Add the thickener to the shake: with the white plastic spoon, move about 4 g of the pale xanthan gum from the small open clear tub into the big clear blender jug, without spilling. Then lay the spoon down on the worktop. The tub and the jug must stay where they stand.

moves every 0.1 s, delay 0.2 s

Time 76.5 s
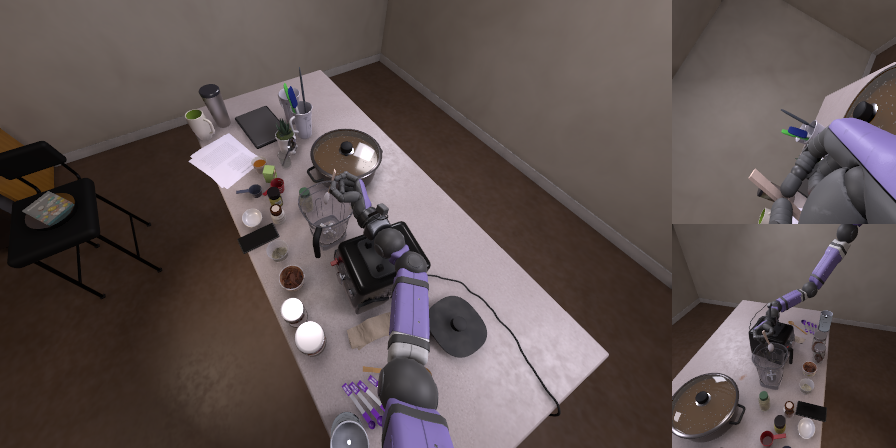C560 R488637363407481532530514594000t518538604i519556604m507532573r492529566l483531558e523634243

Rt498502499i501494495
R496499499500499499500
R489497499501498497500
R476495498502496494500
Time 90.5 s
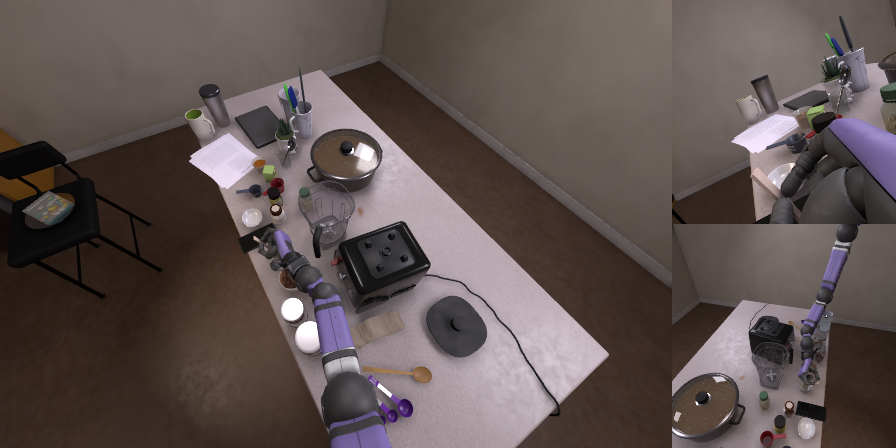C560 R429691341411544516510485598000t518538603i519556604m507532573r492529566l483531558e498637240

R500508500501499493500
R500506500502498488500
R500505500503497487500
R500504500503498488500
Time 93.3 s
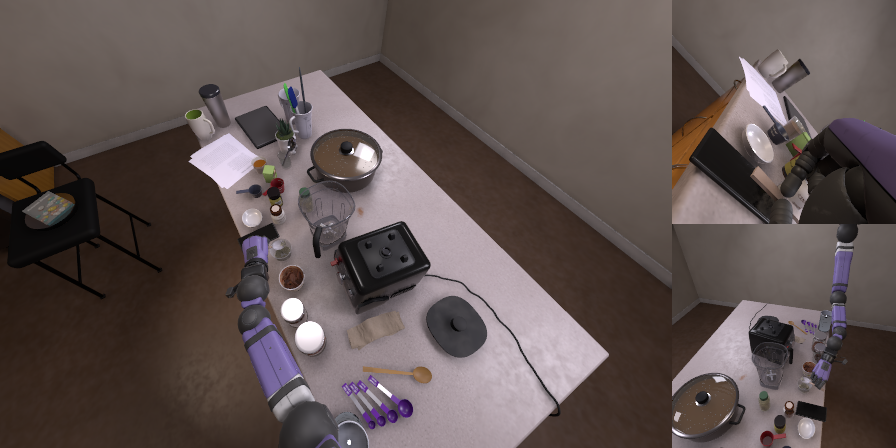C560 R429696338507590544459463583000t518537604i519556604m507532573r492529566l483531558e481640226

hold
R499498499500500499500
hold
R500500500
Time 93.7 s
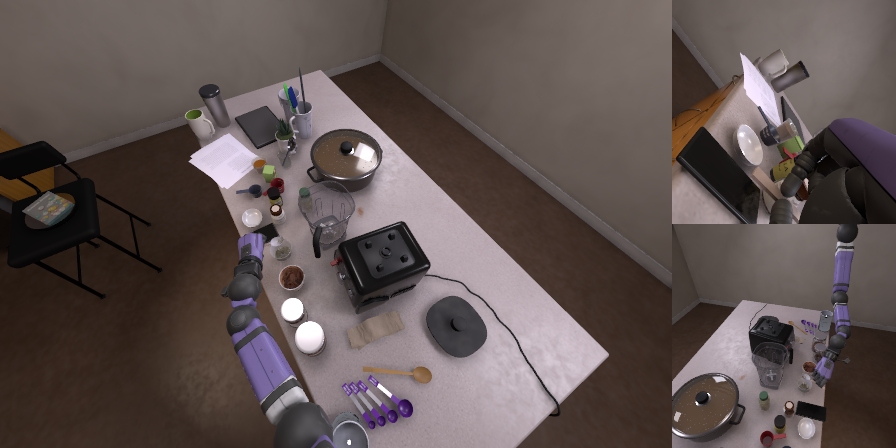C560 R428692338515588546456464583000t518537604i519556604m507532573r492529566l483531558e479640226

hold
hold
hold
hold
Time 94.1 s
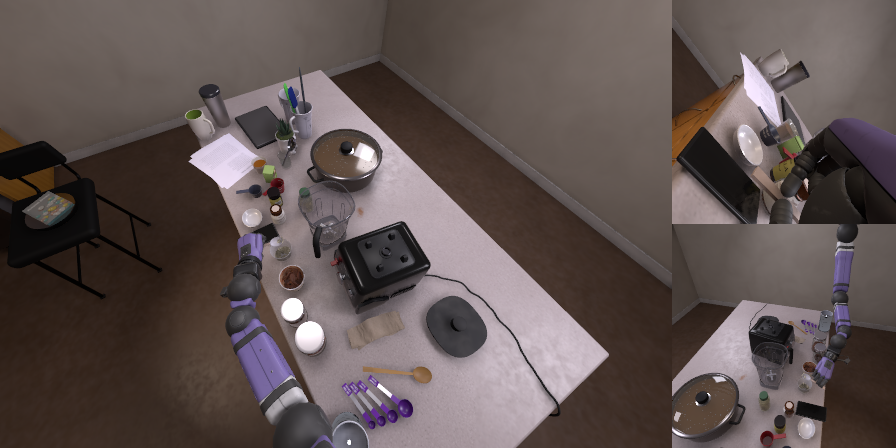C560 R428692338515588546456464583000t518537604i519556604m507532573r492529566l483531558e479640226

R500500501
hold
hold
hold
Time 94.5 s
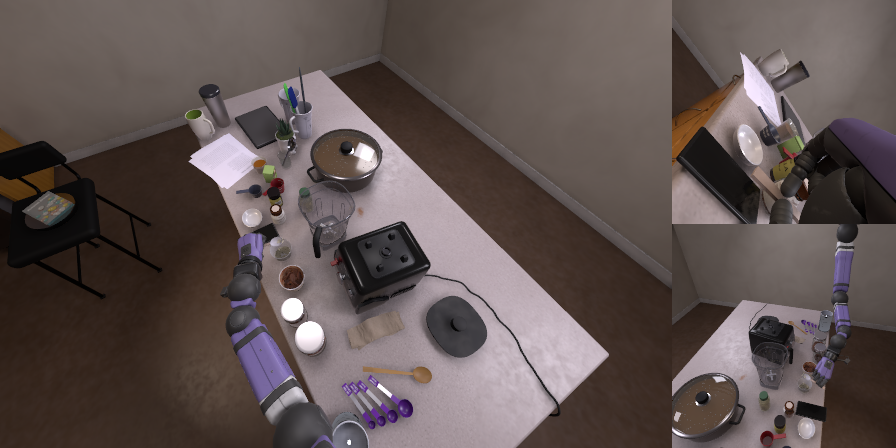C560 R428692338515588546456465583000t518537604i519556604m507532573r492529566l483531558e479639226

R500500500499500505500
R499499500497501510500
R499499500495501513500
R497497500495501513500
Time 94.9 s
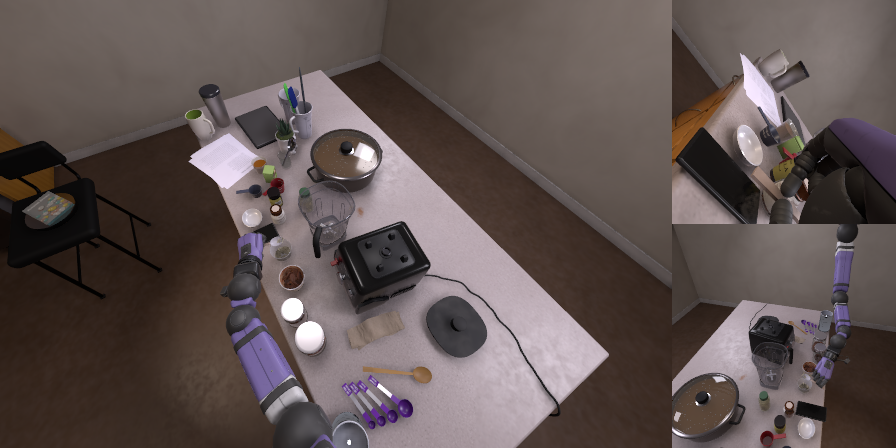C560 R428692338511589545458463583000t518537604i519556604m507532573r492529566l483531558e480640226

R499498500496502513500
R500498500496502513500
R501499501495502513500
R500498502495501512500
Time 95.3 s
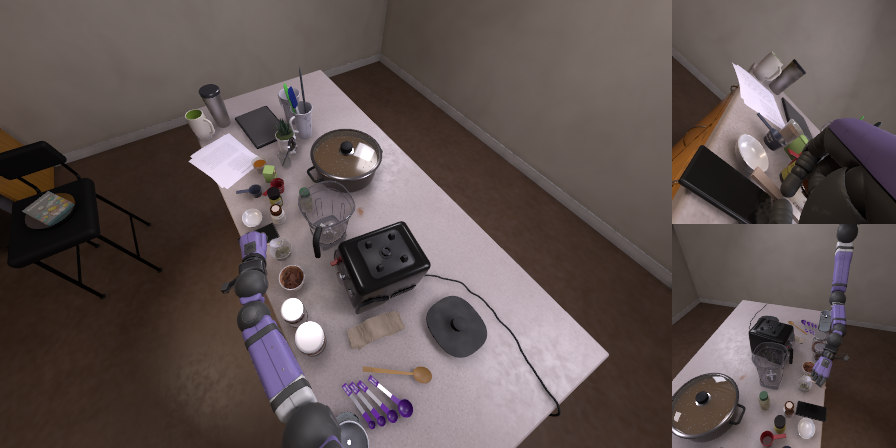C560 R427691338497592539466462586000t518537604i519556604m507532573r492529566l483531558e483641226

R500498502496501512500
R501498502496502512500
R502499501496502512500
R501499502496502512500
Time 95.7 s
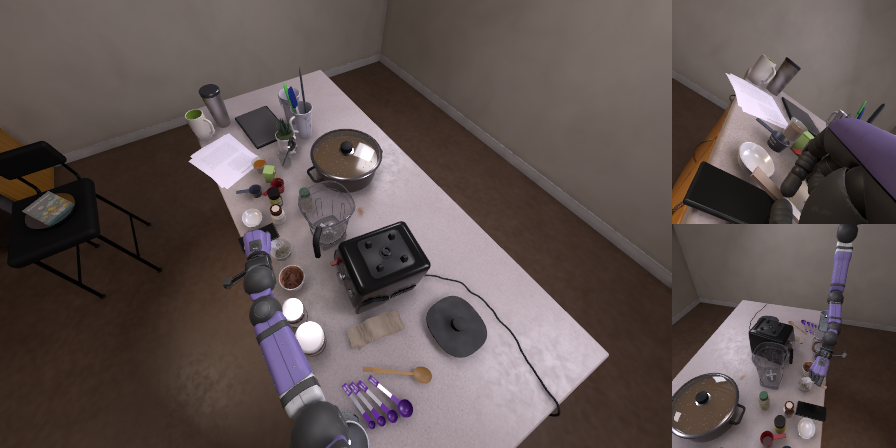C560 R426690338480592533475463589000t518537604i519556604m507532573r492529566l483531558e487642226

R503499501496501511500
R502499502497501511500
R503499502497502511500
R502499502496502511500
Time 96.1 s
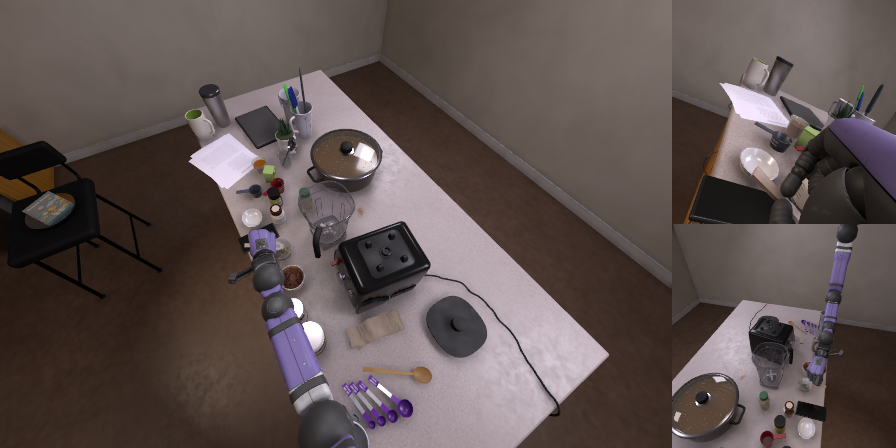C560 R427690338466590528483465592000t518537604i519556604m507532573r492529566l483531558e490643227

R504498502495502514500
R505498503495502517500
R506499503495502516500
R505499502496502512500t500503498
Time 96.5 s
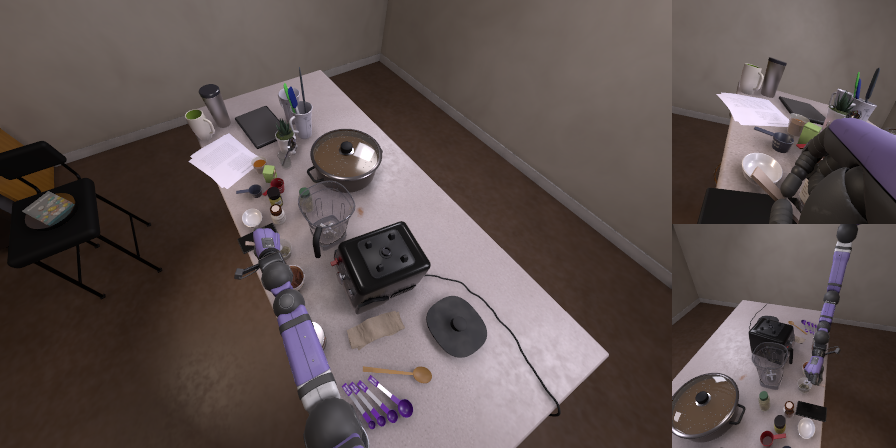C560 R427689339451584524492468594000t518537604i519556604m507532573r492529566l483531558e493643228

R504498502497502510500
R504499502496502510500
R505499504495502514500
R507499505495503516500
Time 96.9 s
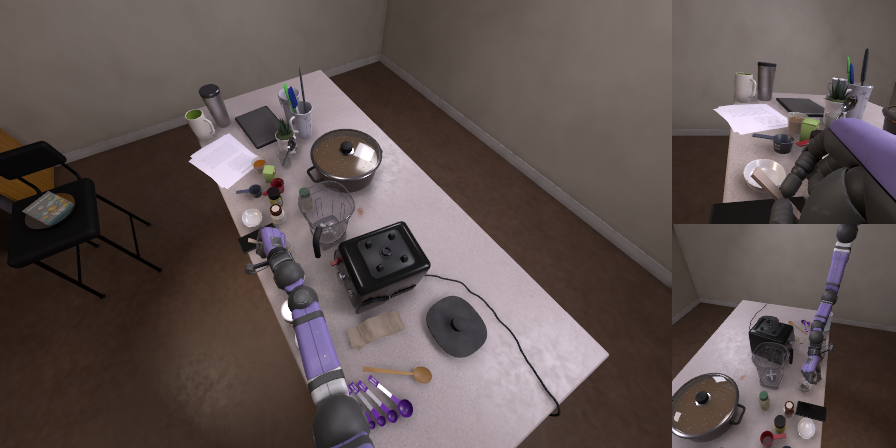C559 R435684336438575522501473596000t518538604i519556604m507532573r492529566l483531558e501638224

R508500504495503517500
R506501503495503516500
R506503504496503514500
R505505503497502511500
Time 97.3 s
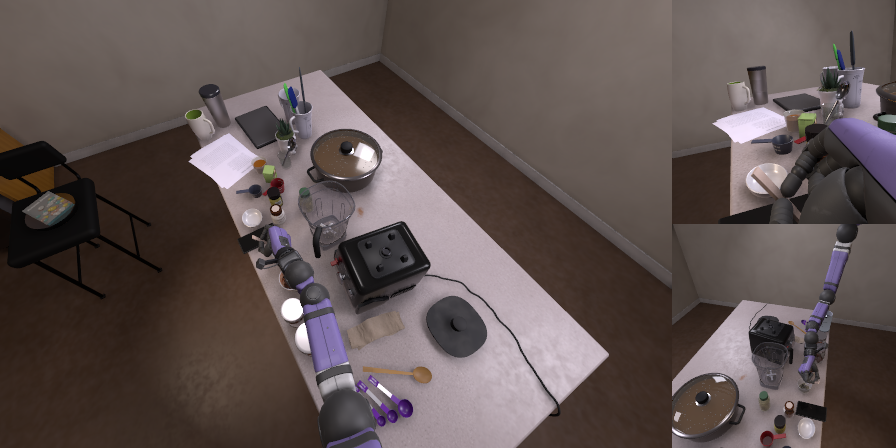C560 R431687341423561519509481598000t518538604i519556604m507532573r492529566l483531558e498642232

R503508502498501509500
R503510501498501507500
R501510500499501505500
R500508501500501503500
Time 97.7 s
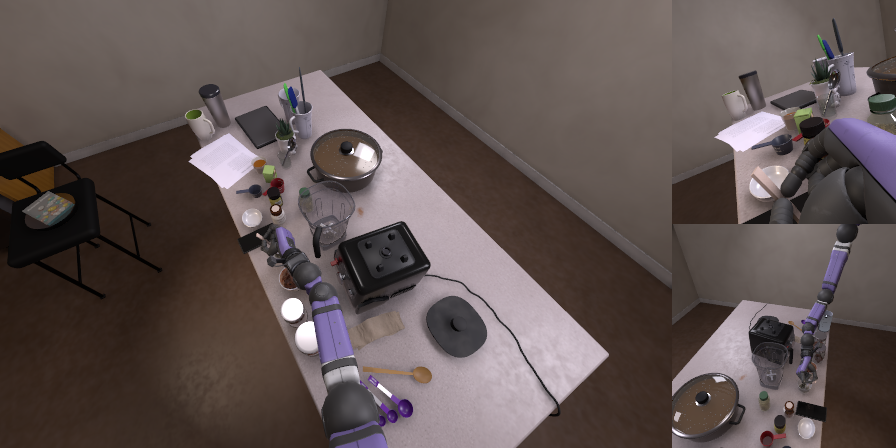C560 R432690342415550519514487598000t518538604i519556604m507532573r492529566l483531558e499640235

R497505501
R495503500
R493501500
R493501500
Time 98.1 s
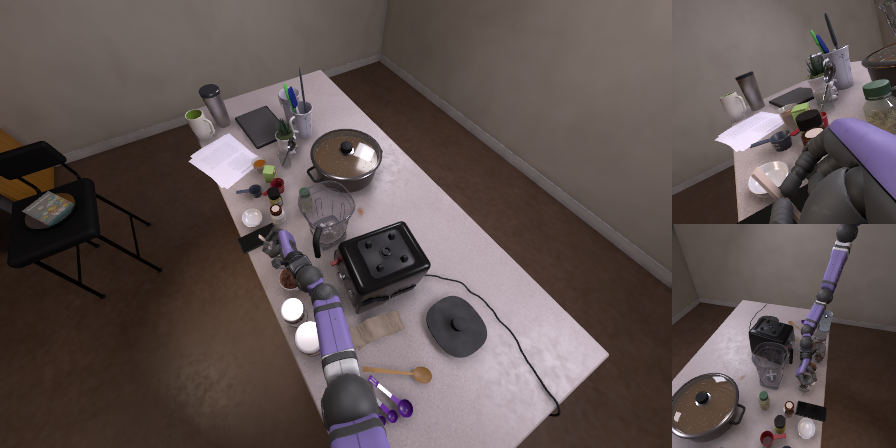C559 R438688339414547520516488598000t518538604i519556604m507532573r492529566l483531558e504634233

R494500500
R494500500
R494500500
R493500500
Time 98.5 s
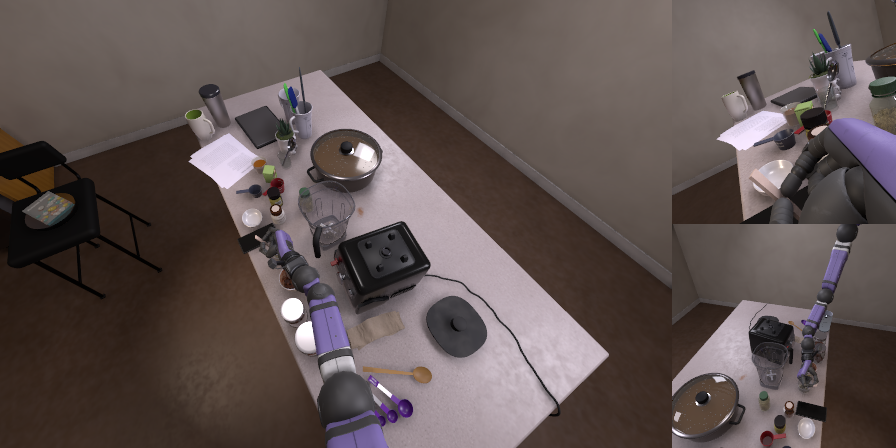C560 R429692343414547519515488598000t518538603i519556604m507532573r492529566l483531558e497638238

R494500500
R496500500
hold
hold
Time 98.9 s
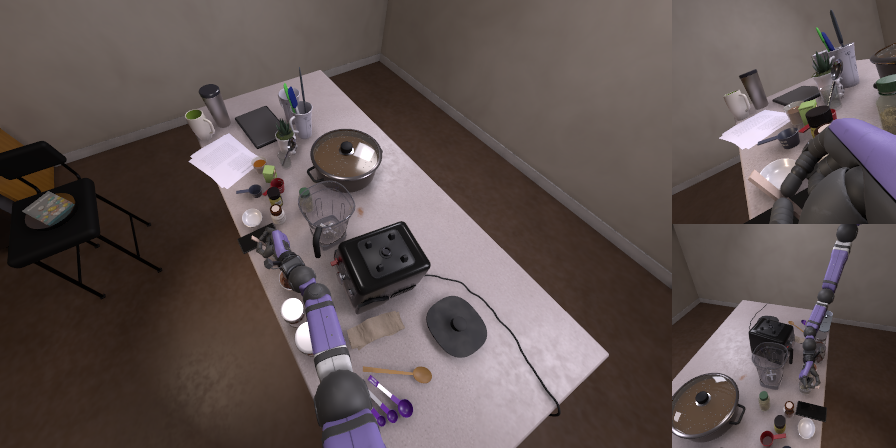C560 R427693343414547519515488598000t518538603i519556604m507532573r492529566l483531558e495637239

hold
hold
hold
R499499500
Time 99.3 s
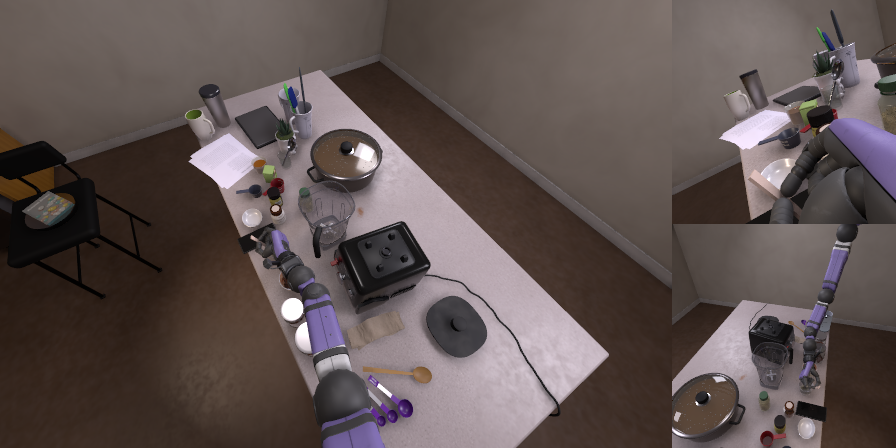C560 R426692343414547519515488598000t518538603i519556604m507532573r492529566l483531558e495637239

hold
hold
hold
hold
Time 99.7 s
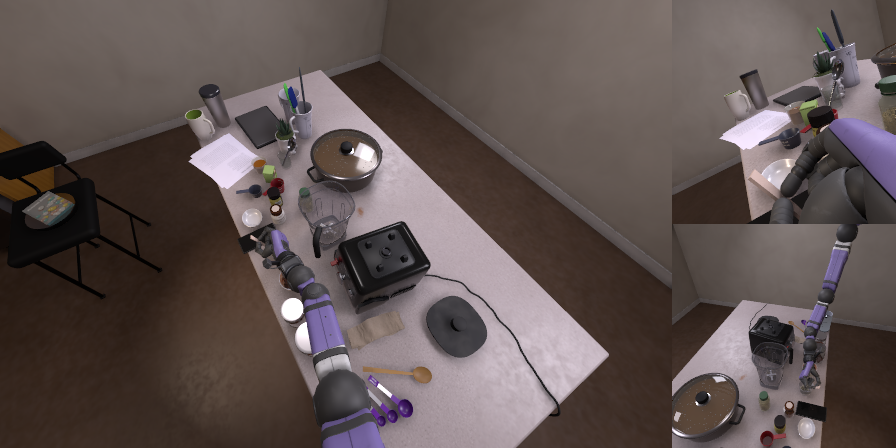C560 R426692343414547519515488598000t518538603i519556604m507532573r492529566l483531558e495637238

hold
hold
hold
hold
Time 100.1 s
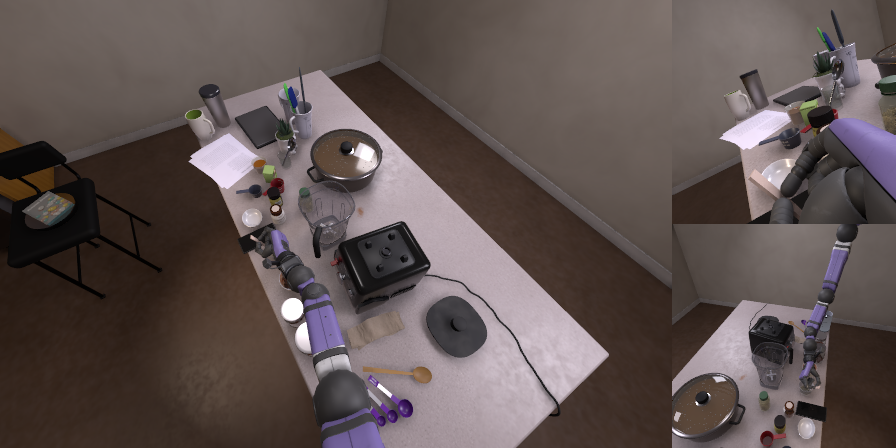C560 R426692343414547519515488598000t518538603i519556604m507532573r492529566l483531558e495637238

R502504498503499503500
R504508496506497505500
R506509496506497503500
R504506498504498500500t500502500
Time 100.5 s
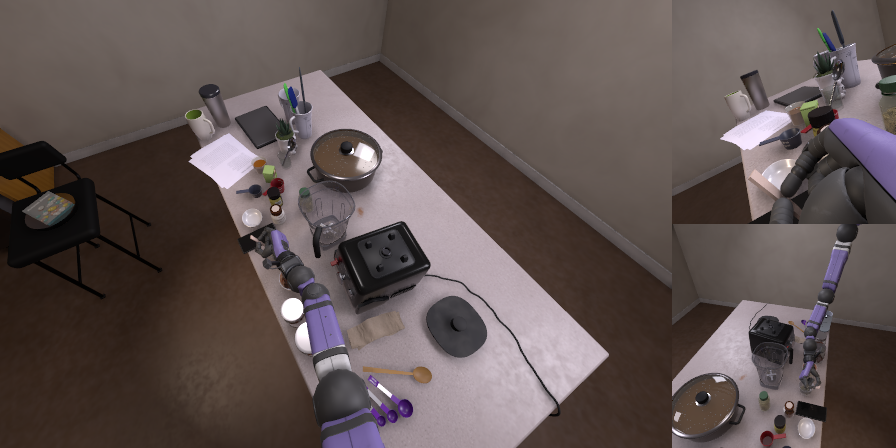C560 R426693342412544520515486598000t518538603i519556604m507532573r492529566l483531558e495635242

R502505500503498494500
R502504504502498489500
R501504504502498486500
R501504502502499485500
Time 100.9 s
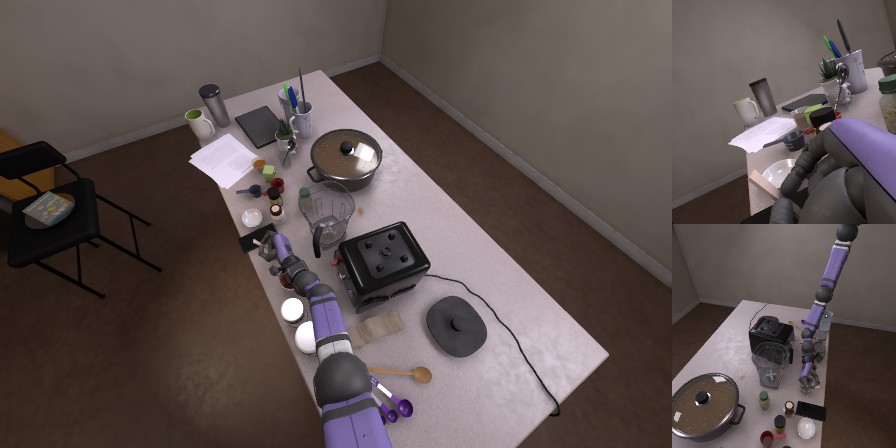C560 R428696342413546519511479597000t518538604i519556604m507532573r492529566l483531558e496633245

R501504501502499485500
R501504500502499486500
R502503500503499487500
R502504498503499488500
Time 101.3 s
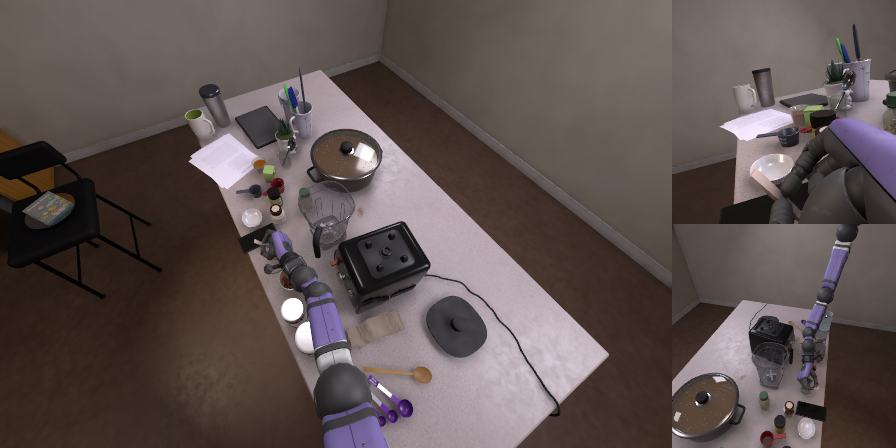C559 R435694338424562520505475597000t518538604i519556604m507532573r492529566l483531558e501632235

R500503497503498488500
R498502496503498488500
R496502495504498487500
R496501494505499486500
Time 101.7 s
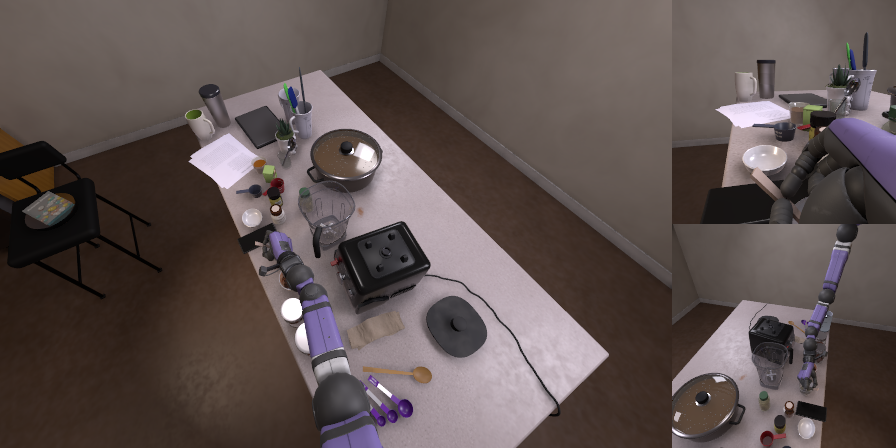C560 R430700342435573521497471596000t518537604i519556604m507532573r492529566l483531558e494639236

R495499495506499484500
R495500495506498483500
R494500497507498483500
R494501497507499482500
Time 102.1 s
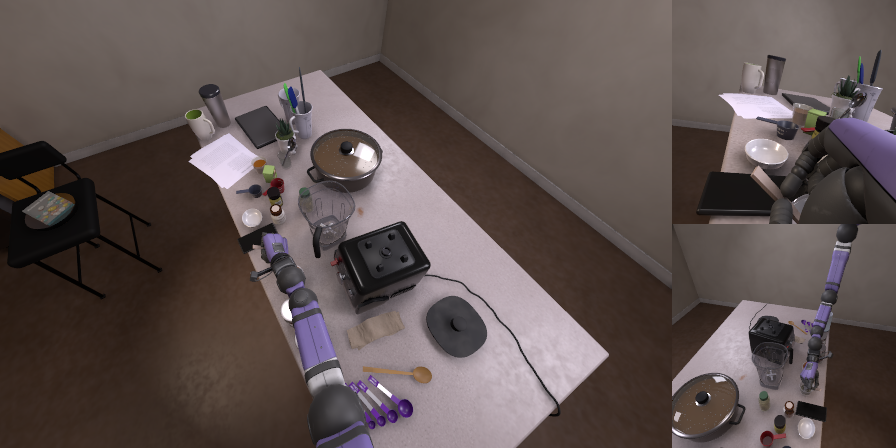C559 R435696336452584526490465593000t518537604i519556604m507532573r492529566l483531558e497637227

R495502496507499481500
R495502497507499481500
R496501497507499481500
R496499497506500482500
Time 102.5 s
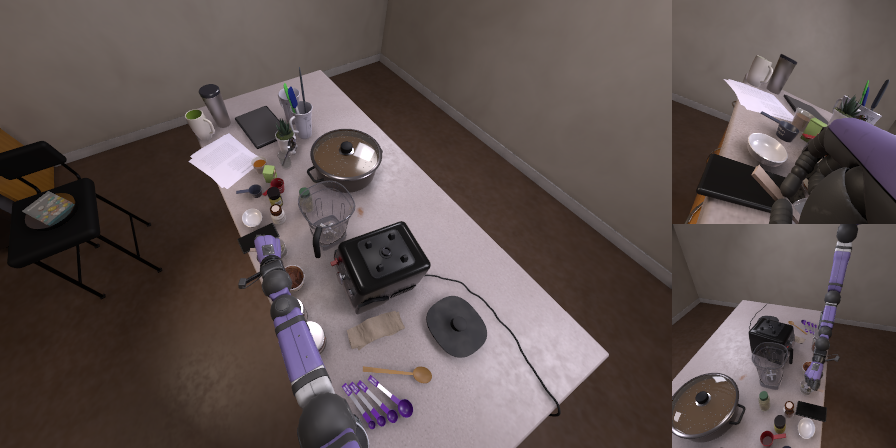C560 R427701339473590533477461589000t518537604i519556604m507532573r492529566l483531558e487641229

R497496498505500484500
R497493498504500486500
R498490499503500487500
R498488499503500487500
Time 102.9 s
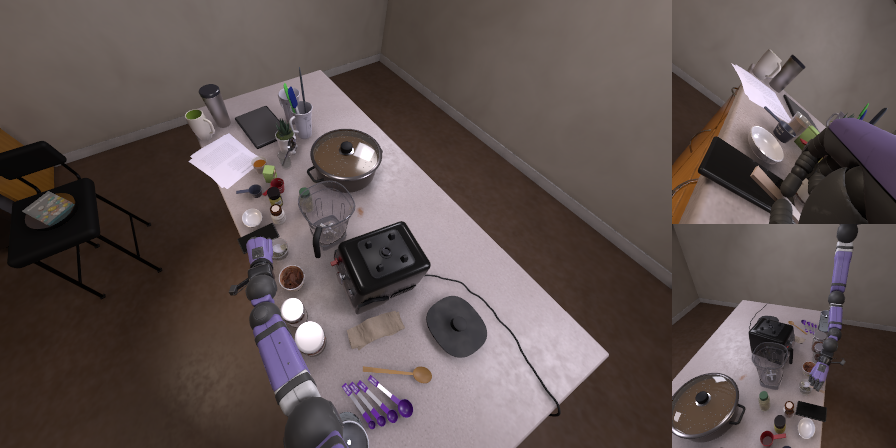C560 R427700338495591541467460586000t518537604i519556604m507532573r492529566l483531558e482640228

R499485499503500488500
R499485498503500490500
R500487500502500493500
R500491500
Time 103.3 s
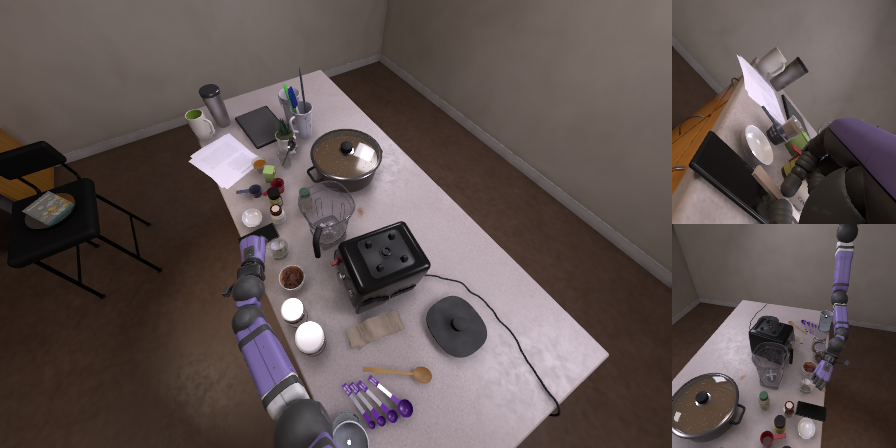C559 R433691334511589544461463584000t518537604i519556604m507532573r492529566l483531558e484635222

R500495500500500498500
hold
hold
hold
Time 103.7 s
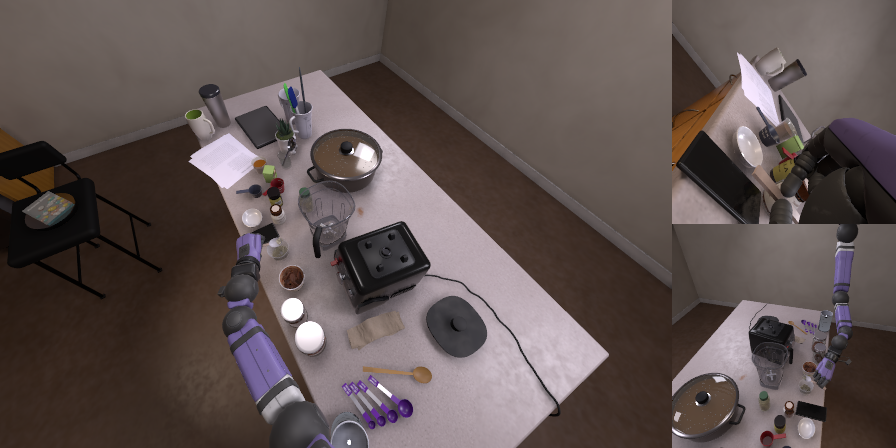C560 R427692338515588546458464583000t518537604i519556604m507532573r492529566l483531558e477639226

hold
hold
hold
hold
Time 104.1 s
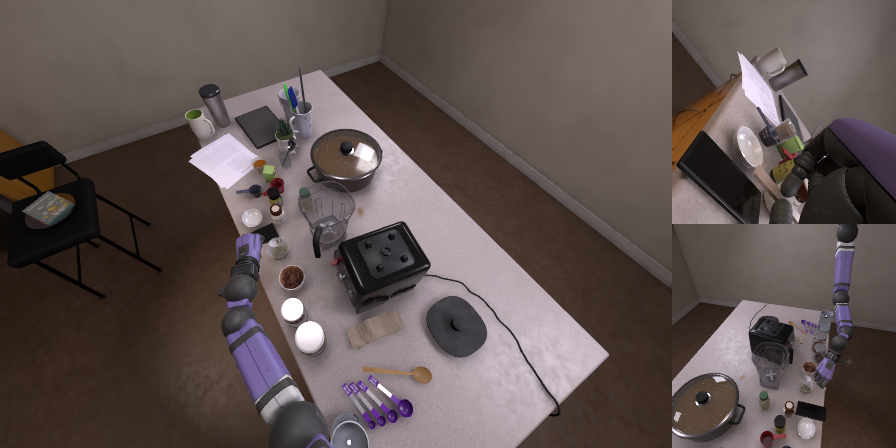C560 R427692338515588546458464583000t518537604i519556604m507532573r492529566l483531558e477639226

hold
R501496499500499499500
R502490498499497498500
R503481496498494496500
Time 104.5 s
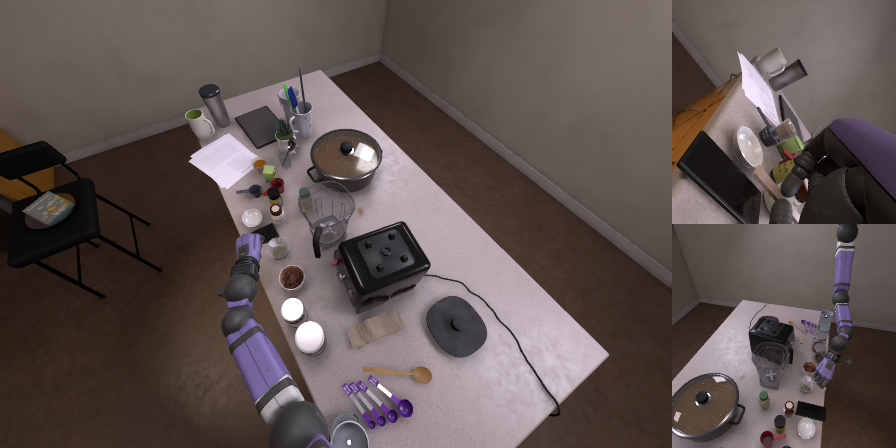C560 R427692338515588546458464583000t518537604i519556604m507532573r492529566l483531558e477639226

R504473494498491495500
R505463493498489495500
R506457493498488496500
R507453495498489498500
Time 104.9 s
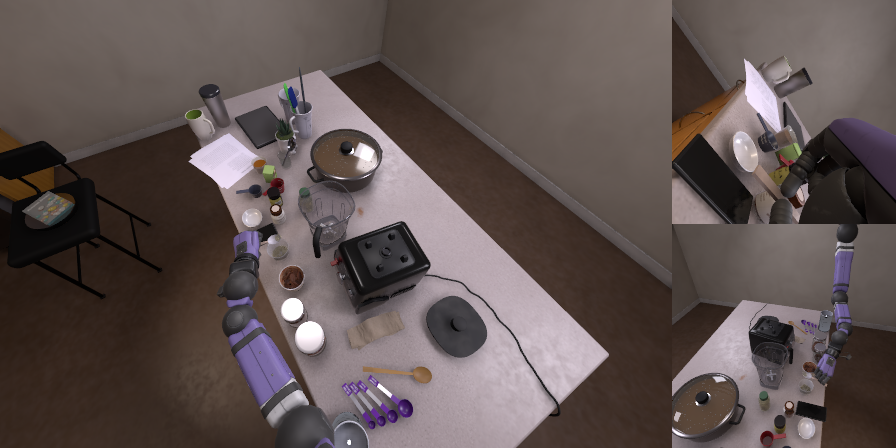C560 R428683336516588545449468580000t518537604i519556604m507532573r492529566l483531558e482642223

R511456498497491501500
R518462504497494505500t500503498
R525469510497497509500
R533478516496500513500
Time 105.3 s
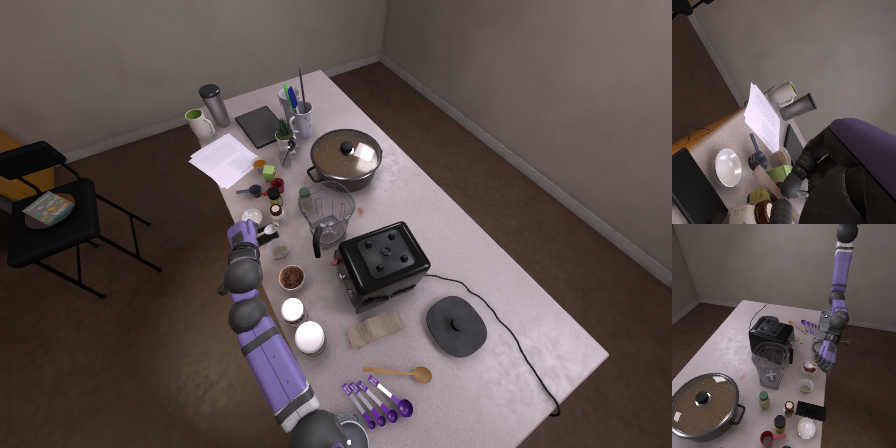C560 R431665334510589544437471572000t518537604i519556604m507532573r492529566l483531558e487643224

R538484520495501516500
R541488521494502517500
R539489520494502517500
R534489518495503518500
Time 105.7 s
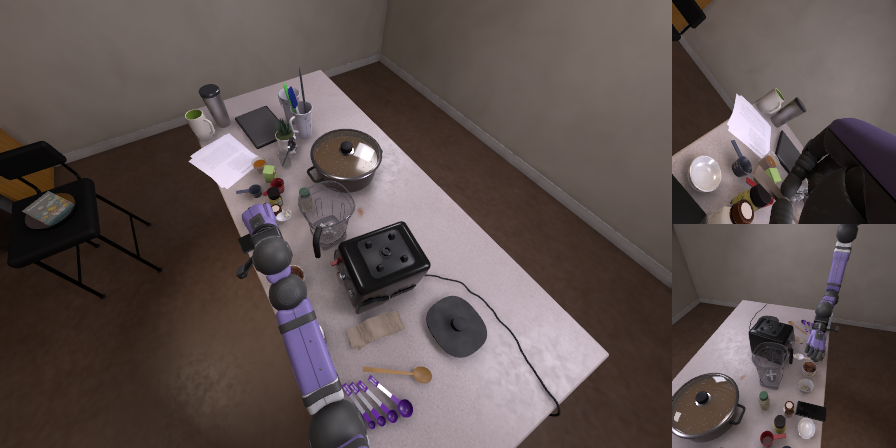C559 R451652336494592539443464574000t518538604i519556604m507532573r492529566l483531558e503638225

R530490515496503519500
R524491512498503519500
R520492510499504520500
R517492508499504520500
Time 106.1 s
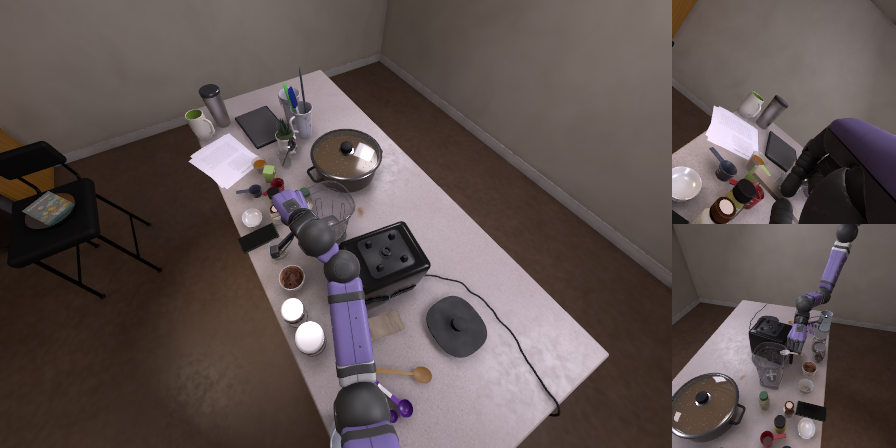C560 R457652347472590534456457579000t518538604i519556604m507532573r492529566l483531558e507640236

R517493507499504520500
R516492507499504520500
R515493506499504520500
R515493507500505519500
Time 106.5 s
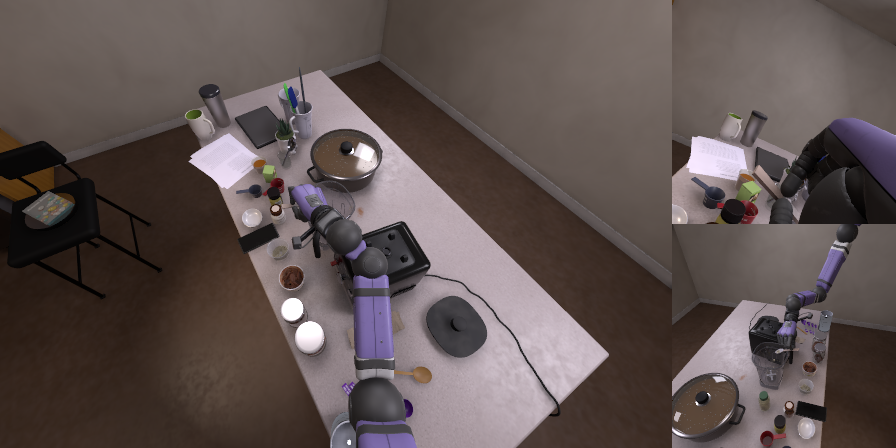C560 R463648350450579535474448581000t518538604i519556604m507532573r492529566l483531558e512640236

R515493507500505519500
R515494506499504519500
R515493507498503519500
R514493507496503519500
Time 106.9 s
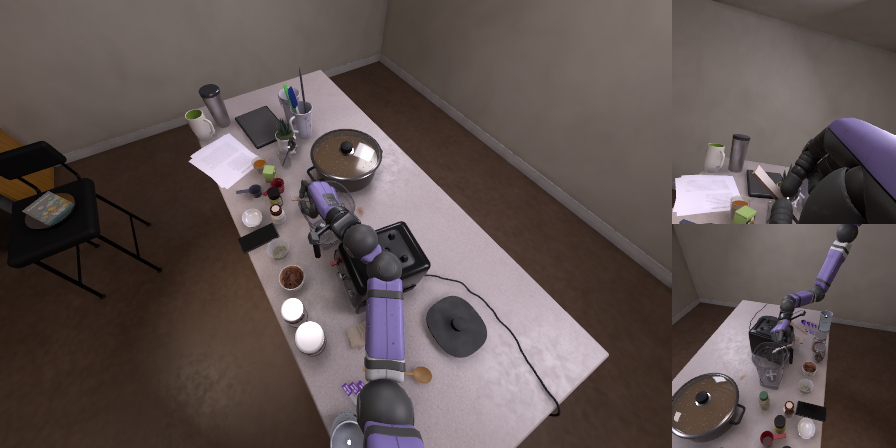C560 R468645353435566538491444583000t518538604i519556604m507532573r492529566l483531558e514641235

R514493507494502519500
R513494506493501518500
R513494507492501518500
R512494507491501518500
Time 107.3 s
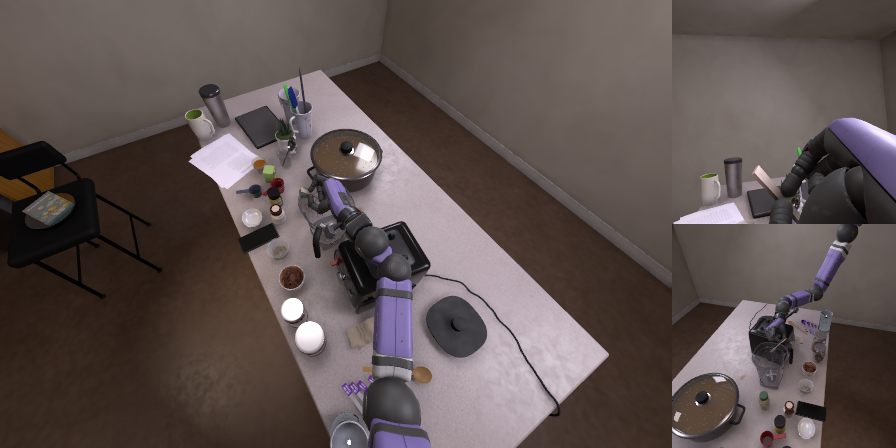C560 R474641356419546537511451586000t518538604i519556604m507532573r492529566l483531558e518639237

R513494507491500518500
R513495506491500517500
R512497506491500517500
R513499506491500518500
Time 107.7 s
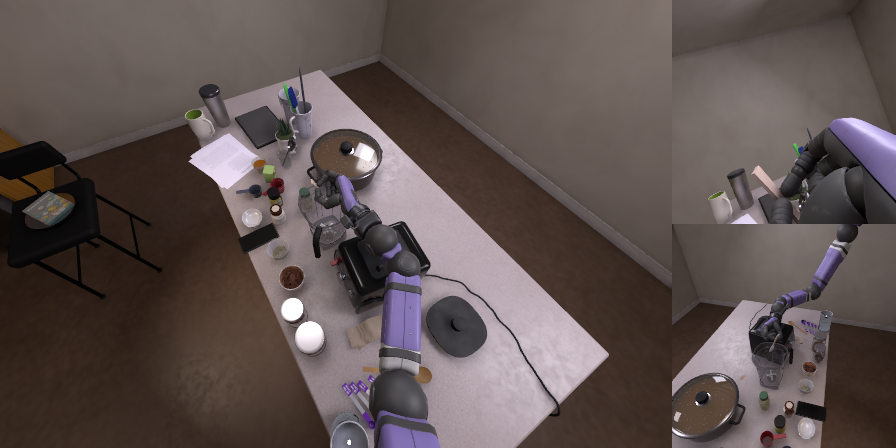C560 R479638358410529532522466591000t518538604i519556604m507532573r492529566l483531558e521637240

R513500507491500518500
R513502507490500518500
R513503507491500517500
R513503507491500517500
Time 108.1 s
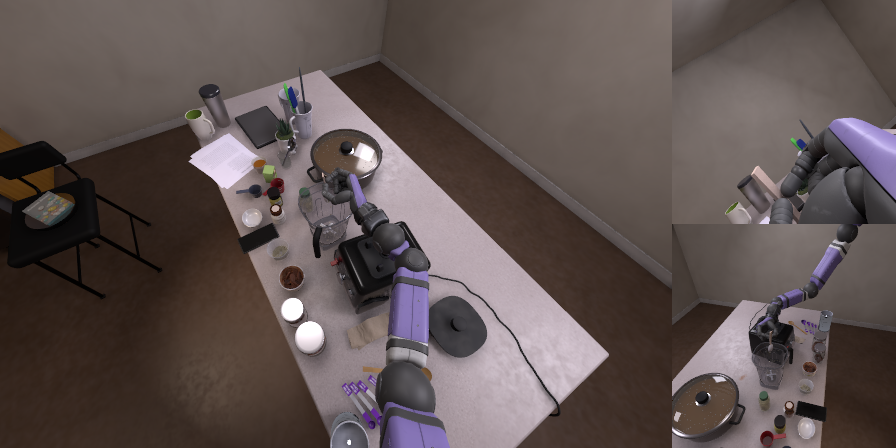C559 R490633356405510530529485595000t518538604i519556604m507532573r492529566l483531558e529630238

R512503506491500517500
R511502506492500516500
R510502505493500514500
R507501504495500510500
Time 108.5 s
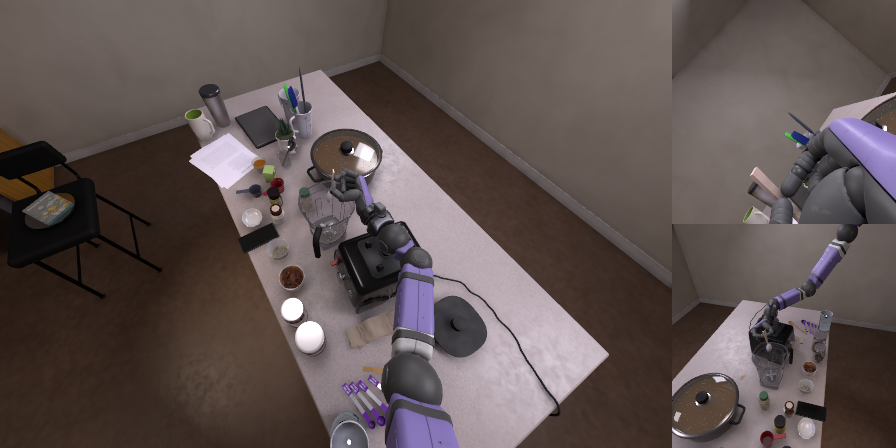C560 R489637364405490530529504596000t518538604i519556604m507532573r492529566l483531558e526631246

R504501502496500506500
R502501501
hold
hold
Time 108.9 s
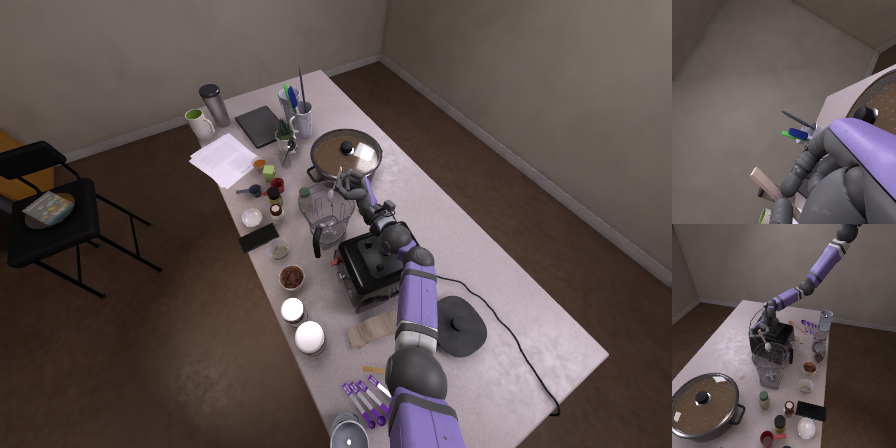C560 R492638365407480530528515595000t518538604i519556604m507532573r492529566l483531558e527630247

hold
hold
hold
hold
